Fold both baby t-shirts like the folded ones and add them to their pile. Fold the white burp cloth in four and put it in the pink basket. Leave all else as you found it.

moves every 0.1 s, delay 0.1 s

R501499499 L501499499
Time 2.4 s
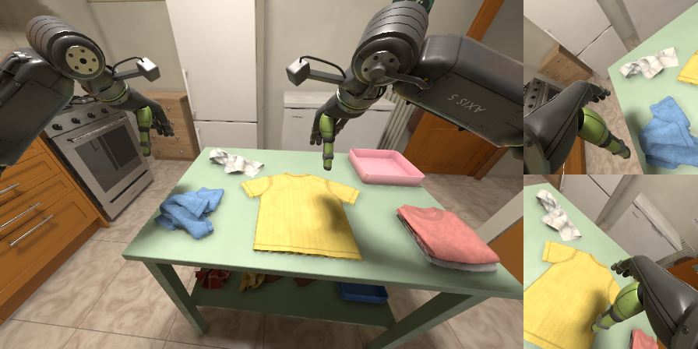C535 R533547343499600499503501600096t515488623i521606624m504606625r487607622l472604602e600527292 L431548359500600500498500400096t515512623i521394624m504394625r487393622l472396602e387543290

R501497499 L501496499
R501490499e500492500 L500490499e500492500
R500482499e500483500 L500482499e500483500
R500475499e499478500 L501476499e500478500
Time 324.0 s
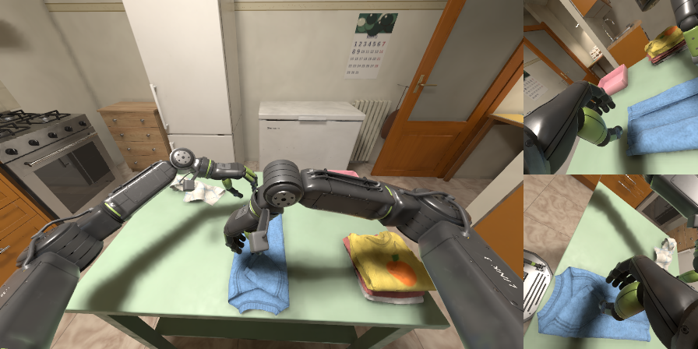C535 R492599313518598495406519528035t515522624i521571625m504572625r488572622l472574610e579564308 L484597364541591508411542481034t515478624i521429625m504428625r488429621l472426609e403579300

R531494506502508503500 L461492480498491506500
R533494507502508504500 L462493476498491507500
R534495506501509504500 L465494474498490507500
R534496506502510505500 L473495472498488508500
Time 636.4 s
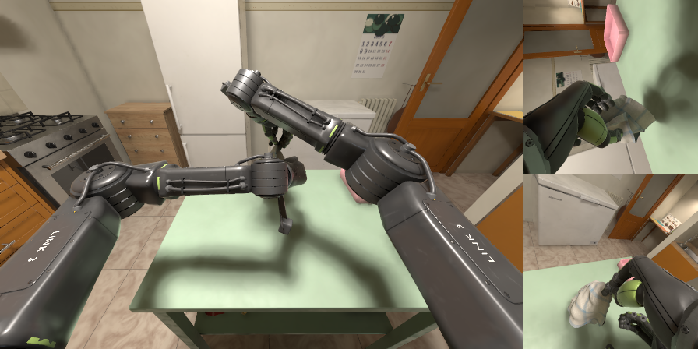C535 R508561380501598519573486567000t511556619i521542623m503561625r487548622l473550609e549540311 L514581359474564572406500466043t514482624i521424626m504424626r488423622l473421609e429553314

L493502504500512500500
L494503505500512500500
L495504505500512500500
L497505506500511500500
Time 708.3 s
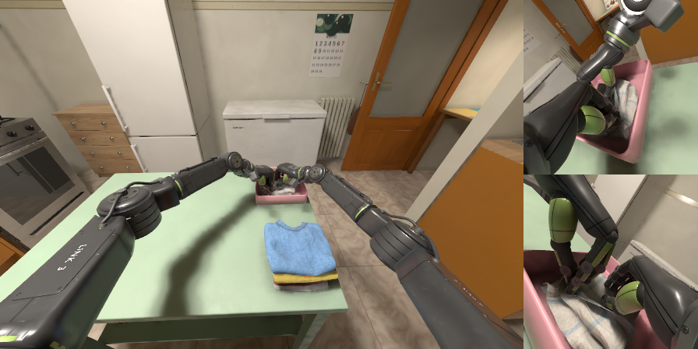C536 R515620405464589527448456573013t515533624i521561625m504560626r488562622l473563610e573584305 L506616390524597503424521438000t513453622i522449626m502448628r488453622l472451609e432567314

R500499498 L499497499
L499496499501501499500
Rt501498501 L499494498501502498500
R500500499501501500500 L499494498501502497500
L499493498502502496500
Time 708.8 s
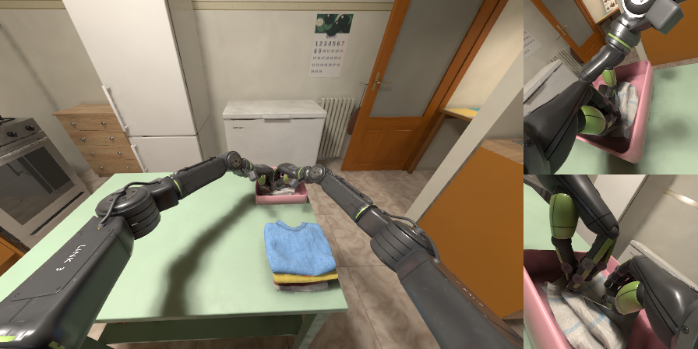C536 R515620405463589527448456573012t515534624i521561625m504560626r488562622l473563610e573584305 L506615390525597504424522439000t513453622i522449626m502448628r488453622l472451609e431568314

R500500499 L499494497502502496500
R500500502t500497500 L498495497
R500500504t499497500 L497496496501501499500
R500500505 L497497496
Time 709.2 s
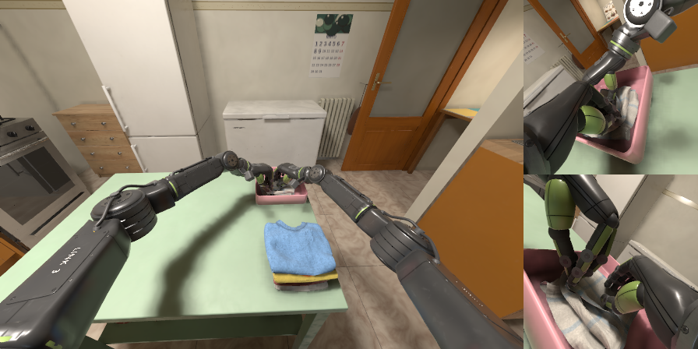C535 R516620406464589528449455574012t516534625i521561625m504560626r488562622l473563610e573584305 L506613390530595505423527442000t513453622i522449626m502448628r488453622l472451609e429569313

R501500505t498497500 L497498496
R501500505 L498499495
R501500504 L498499495
R500500503t497497501 L499499495
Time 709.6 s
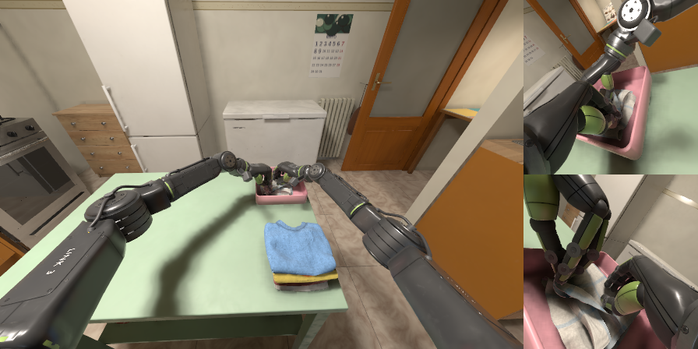C535 R516620409464589528449456574013t516533624i521561625m504560626r488562622l473563610e569583306 L505612388530595506423528442000t513453622i522449626m502448628r488452622l472451609e427569313

R500500502 L499499496
hold
R501500499t497497501
Rt497497501 L500498498
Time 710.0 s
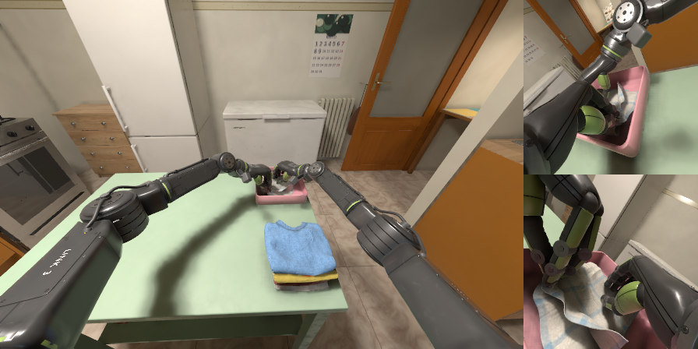C535 R516620410463589528449455573013t516533624i521561625m504560626r488562622l473563610e566582307 L504612387530595506423528442000t513453622i522449626m502448628r487452622l472451609e425569312

hold
hold
R502501499t496497500 L500500499500500501500
R503501500 L501501499
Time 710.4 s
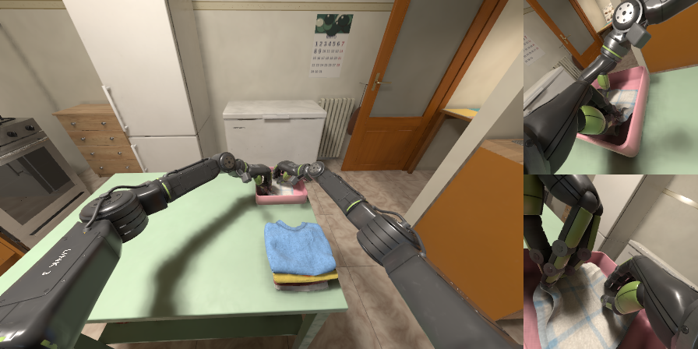C535 R516620410463589528449455573013t516533625i521561625m504560626r488562622l473563610e566582307 L504612387530595506423528442000t513453622i522449626m502448628r487452622l472451609e425569312

R504501500 L502502499500499502500
R505501500500500499500 L503504499500499503500
R506501500499500499500 L503504499
R506501499t496496501 L502504499500500502500
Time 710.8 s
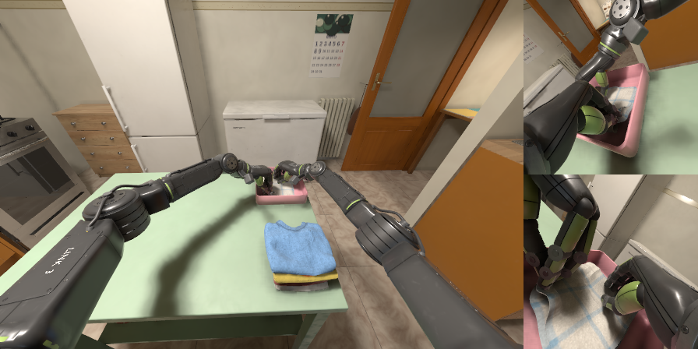C535 R517620411464589528449456574012t516534624i521561625m504560626r488562622l473563610e565581308 L505614387527596506423525442000t513453622i522449626m502448628r487452622l472451609e426568313

R505501499 L501504499
R505501499t496495501 L501504498
R504501498t495494501 L501504498
R504501498 L501504498
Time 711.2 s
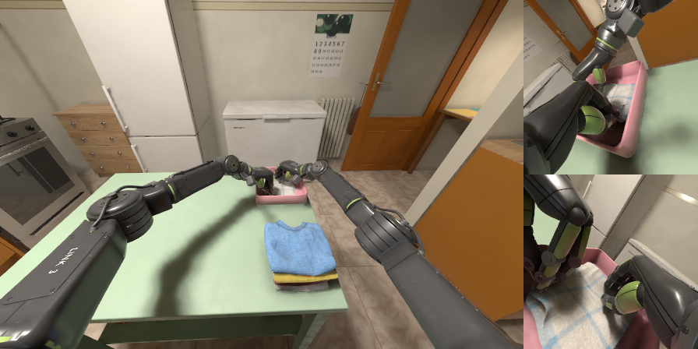C535 R518620411464589527448456574012t516534624i521561625m504560626r488562622l473563610e565581308 L506616387526596506423524442000t513453622i522449626m502448628r487452622l472451609e428569313

R504501498 L500504499
Rt495493501 L500502499
L500500498
L500499498
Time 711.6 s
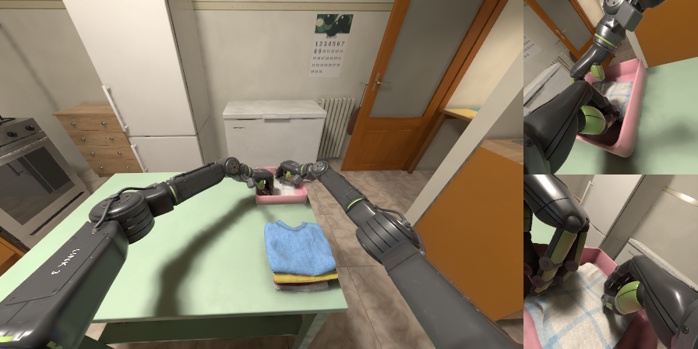C535 R519620411464589527448456574012t515534624i521561625m504560626r488562622l473563610e565581308 L506618387526596506423524442000t513453622i522449626m502448628r487452622l472451609e428570313

Rt495493501
hold
Rt495493501 L500499499500499501500m503517490
L501498499499499504500t505478488i497517492m502510493r500497500l499496501
L502497500498500506500t503500498i499498499m501495498r500493499l499488501
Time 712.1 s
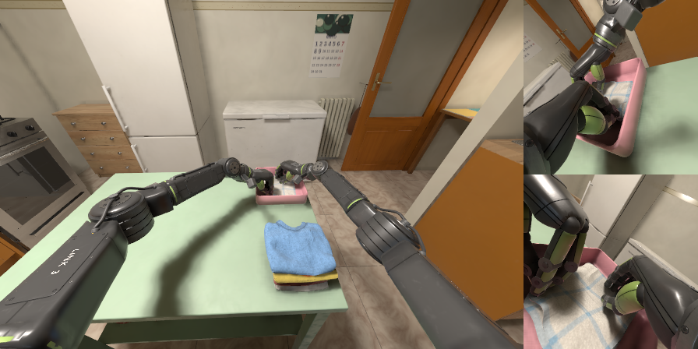C535 R519620411464589527448456574012t515534624i521561625m504560626r488562622l473563610e565581308 L506618387525597506423523441000t513453622i522449626m503448628r487451622l472451609e428570313

Rt495492501 L502498500496500507500t502516502i499489500m501490497r500482501l500484500
L501498500496500507500t502520503i499487499m501487499r500487499l501486500
L501497500498500505500t504521503i498488499m502492498r500490499l501494499
Rt498493502 Lt501509501i499494499m501497499r500498499l501497500
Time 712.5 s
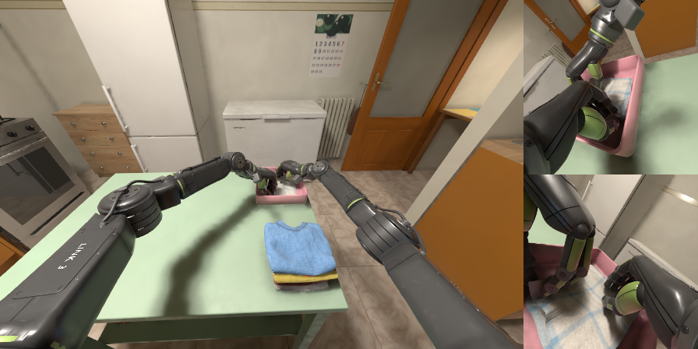C535 R519620411464589527448456574013t513533624i521561625m504560626r488562622l473563610e565581308 L506618387515599501421513440015t515467624i521438625m503436626r487436622l472435610e433566314

L500498498t500501500i500499500
L499497498m500501500
Rt499493501 L498494497
L497492497
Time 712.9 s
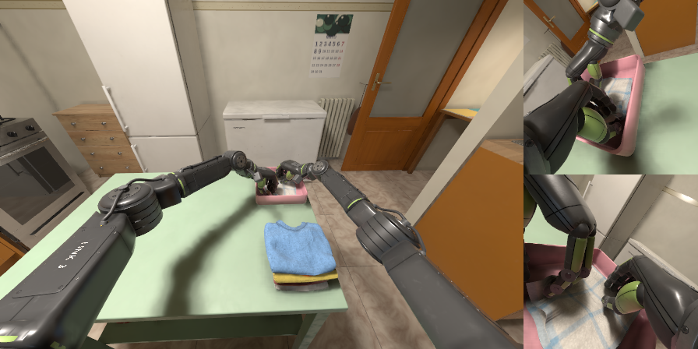C535 R519620411464589528448456574013t513533625i521561625m504560626r488562622l473563610e565581308 L506617387515599501421512440021t515471624i521435625m504435625r487435622l473434610e433565314

Rt500493501 L496489496e493491499
R501502498 L495486495
L495484495
L494484496
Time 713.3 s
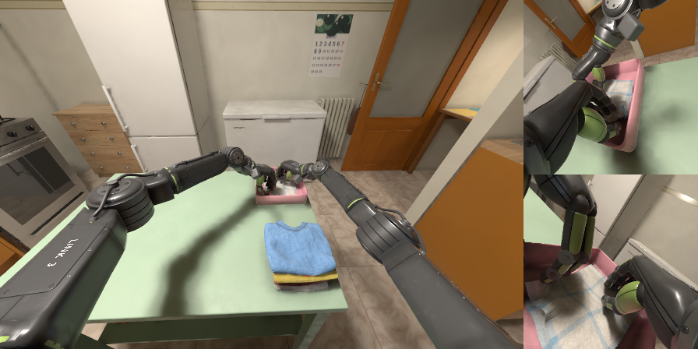C535 R519620411464589528448456574013t514533625i521561625m504560626r488562622l473563610e565581308 L504612385515599501421512440020t515471624i521435625m504435625r487435622l473434610e430562314

Rt500492501 L495483496
L495484495
L494485495
L494485495
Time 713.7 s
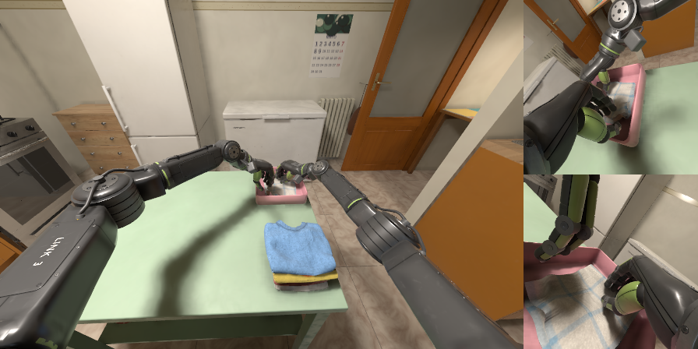C535 R519620411464589528448456574013t515533624i521561625m504560626r488562622l473563610e565581308 L502606384515599501421512440020t515471624i521435625m504435625r487435622l473434610e426559314

Rt500493501 L493485495
L493485495
L493485495
L493486495
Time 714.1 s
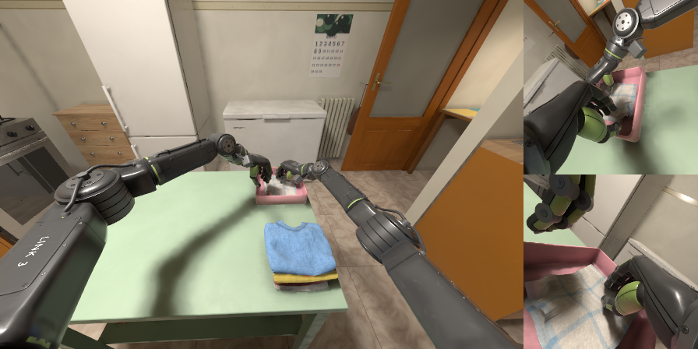C535 R519620411464589528448456574014t515532624i521561625m504560626r488562622l473563610e565581308 L499599382515599501421512440020t515471624i521435625m504435625r487435622l473434610e423556313

L494489495
L495491496
Rt500494502
hold
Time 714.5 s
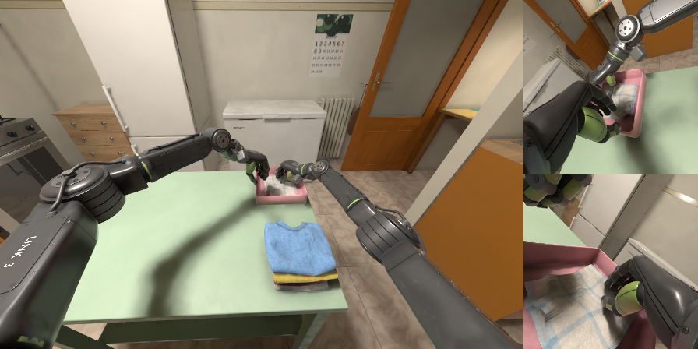C535 R519620411464589528448456574014t515532624i521561625m504560626r488562622l473563610e565581308 L497595381515599501421512440020t515471624i521435625m504435625r487435622l473434610e419553312

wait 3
Rt501493501
L502500500t500495500i500504500m500505500r500505500l500505500
L505501502500500501500
L509503504499500502500i500504500m500505500r500505500l500506500
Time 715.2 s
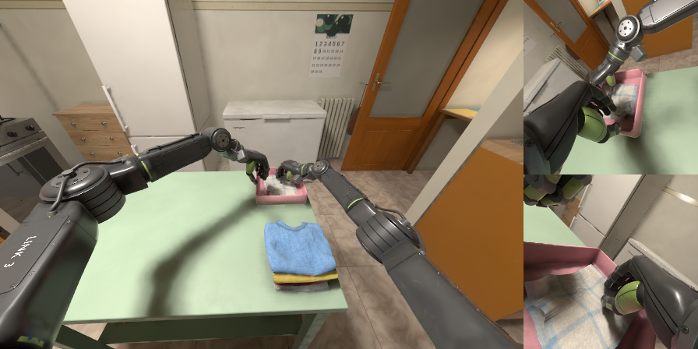C535 R520620411464589528448456574013t515533624i521561625m504560626r488562622l473563610e565581308 L497596381515599501421512440019t515470624i521436625m504436625r487436622l473434610e420553312

L512505506499499503500t500496500i500504500m500505500r500505500l500506500e521497506
L514507507499500503500t500496500i500504500m500505500r500505500l500506500
L514508508499500503500t500496500i500504500m500505500r500505500l500506500
L514511508499500503500t500496500i500505500m500505500r500505500l500505500
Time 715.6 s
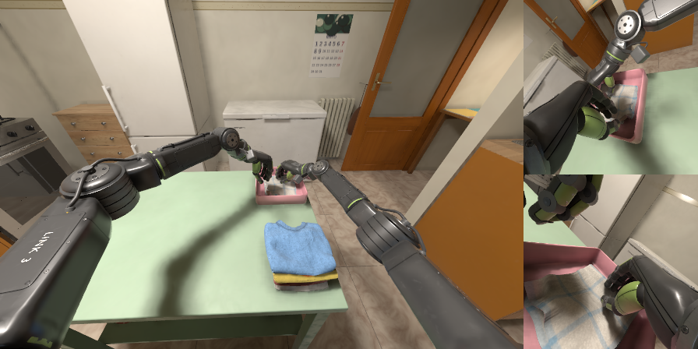C535 R520620411464589528448456574014t515532624i521561625m504560626r488562622l473563610e565580308 L501598384511599499421508440007t515465624i521441625m504443625r487443622l473442610e427553314

Rt500494502 L513511507499500504500t500496500i500505500m500505500r500505500
L512511506499500504500t500496500i500505500
L512512506499500503500m499500500
L511513506499499503500t501490497i500506498m500503499
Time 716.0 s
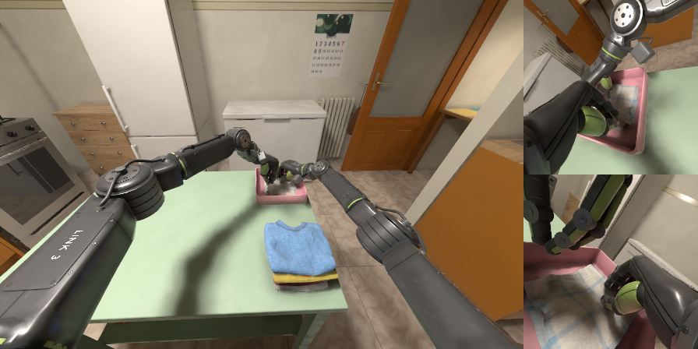C535 R519620411464589528449456574013t515533625i521561625m504560626r488562622l473563610e565580308 L507603387506600497420503440000t515460624i521447625m504449625r487449622l473447610e439555316

L510514506t502476489i499513494m500507496
Rt499494501 L508514505t505464480i498520490m501511495
L507515504t504472485i498516492m501507496
L505516502t503482492i498512495m501504498
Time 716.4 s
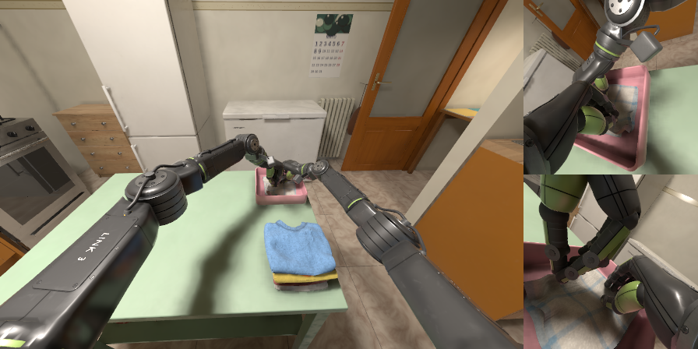C535 R519620411464589528449456574013t516533625i521561625m504560626r488562622l473563610e565580308 L511610390503600495421500439000t514454623i522448625m504452624r487449622l473447610e449558316

Rt499494500 L502517500t502492496i499507497m500502499
L500516499t500501499i499502499m499500500
Rt499493500 L499511499t500503500i500502500m499499501
L499507498
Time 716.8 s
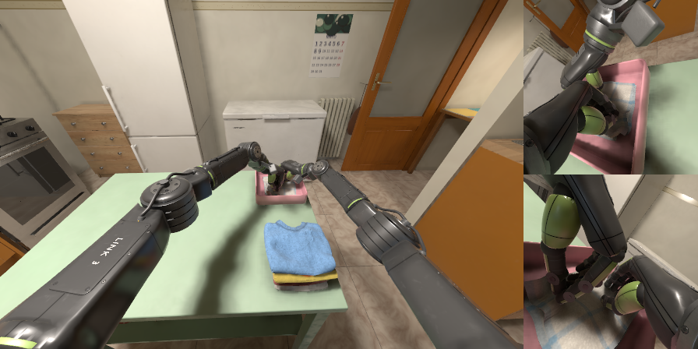C535 R519620411464589528448456574013t515533624i521561625m504560626r488562622l473563610e565581308 L513617391503600496421500439000t515455623i522447625m504451625r487449622l473447610e454563315

L497503497m501500500r500504500l500503500
Rt500500501i500498499m500498499r500493500l500494500 L495500495t502485494i499510496m501504498l500504500
Rt501508499i500495499m500497499 L494499494t504471485i498517491m501509495
Rt501514496i500492498m500495498 L493499494t506464478i498521488m501511494
